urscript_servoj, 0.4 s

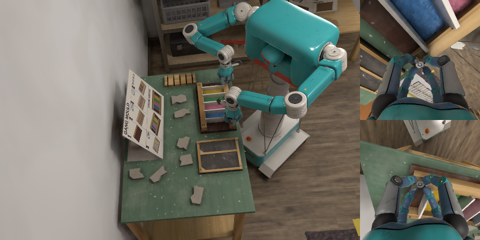R joints 50 51 -57 139 71 -101 72, 285 -188 44, 0 1 -100, 95 32 1, 22, tips 0 -18 123, 16 0 123, 0 17 123, -17 0 123. L joints 86 24 -83 81 -92 79 -53, 466 32 43, 0 0 -100, -60 -80 0, 22, tips 0 18 123, 17 0 123, 0 -17 123, -17 0 123. Torso joints 441. Base. Camera 1224 668 1509, -32 -47 -82, -73 67 -11
servoj([0.8776, 0.8899, -1.0005, 2.4189, 1.2309, -1.7572, 1.2500]) # right
rq_move(211) # right
set_thumb([0.000, -0.018, 0.123]) # right
set_index([0.016, 0.000, 0.123]) # right
set_middle([0.000, 0.017, 0.123]) # right
set_ring([-0.017, 0.000, 0.123]) # right
servoj([1.4959, 0.4260, -1.4507, 1.4165, -1.5988, 1.3789, -0.9267]) # left
rq_move(210) # left
set_thumb([0.000, 0.018, 0.123]) # left
set_index([0.017, 0.000, 0.123]) # left
set_middle([0.000, -0.017, 0.123]) # left
set_ring([-0.017, 0.000, 0.123]) # left
set_torso([0.441])
set_base([0.000, 0.000, 0.0000])

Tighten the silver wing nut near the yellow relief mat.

servoj([0.9141, 0.9058, -1.0142, 2.4231, 1.2615, -1.7403, 1.0194]) # right
rq_move(195) # right
set_thumb([0.000, -0.022, 0.123]) # right
set_index([0.012, 0.000, 0.118]) # right
set_middle([0.000, 0.022, 0.123]) # right
set_ring([-0.018, 0.000, 0.121]) # right
servoj([1.5035, 0.4354, -1.4415, 1.4315, -1.5965, 1.3875, -0.6697]) # left
rq_move(195) # left
set_thumb([0.000, 0.021, 0.123]) # left
set_index([0.020, 0.000, 0.122]) # left
set_middle([0.000, -0.021, 0.123]) # left
set_ring([-0.019, 0.000, 0.121]) # left
set_base([0.000, 0.000, -0.0001])
